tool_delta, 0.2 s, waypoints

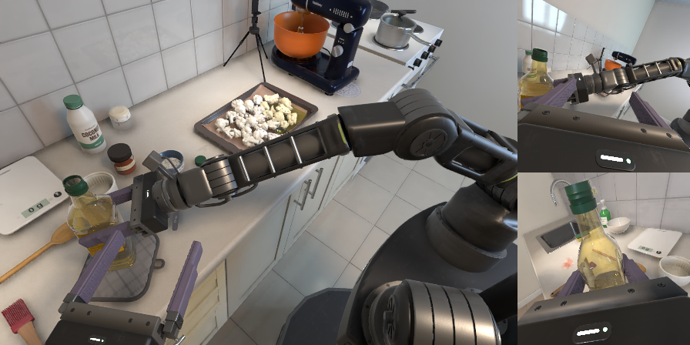R -282 492 295, -92 34 -20, -22 0 98, 65. L -123 390 199, 17 7 98, 98 -10 -16, 110. Camera 653, 5 74 67, 100 -7 0

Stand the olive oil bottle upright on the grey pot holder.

R499501500500500499534 L500500500500500500500
